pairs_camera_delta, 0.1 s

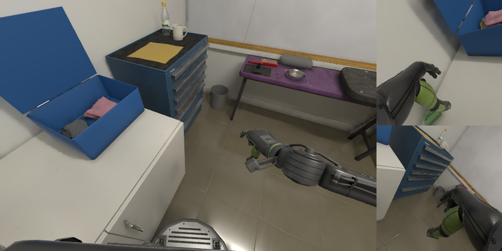R 216 82 536, -7 42 90, -12 -90 41, 54, tips 15 -1 125, 15 94 125, 7 43 74, -10 41 66, -21 39 60. L -729 132 423, -6 54 84, 41 78 -48, 74, tips 15 -4 125, 23 -95 126, 6 -91 125, -10 -40 65, -21 -39 59. Base. Head 3 49. Camera 582, 0 -66 -75

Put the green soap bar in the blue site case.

R: position x=+0 y=+0 z=+0 rotation rx=-0.1 ry=+0.0 rz=+0.0 grip=+1 index index_x=+0 index_y=-1 index_z=+0 ring ring_x=+0 ring_y=+0 ring_z=+0 little little_x=+1 little_y=+0 little_z=+0 | L: position x=-38 y=+30 z=-2 rotation rx=+0.5 ry=-3.7 rz=-2.8 grip=-2 thumb thumb_x=+0 thumb_y=+1 thumb_z=-1 index index_x=+0 index_y=+1 index_z=+0 middle middle_x=+0 middle_y=-1 middle_z=+0 ring ring_x=+0 ring_y=+0 ring_z=+1 little little_x=+0 little_y=+0 little_z=+1 | base forward=+0 left=+0 turn_left=+0.0 | head pan=-0.1 tilt=+0.0
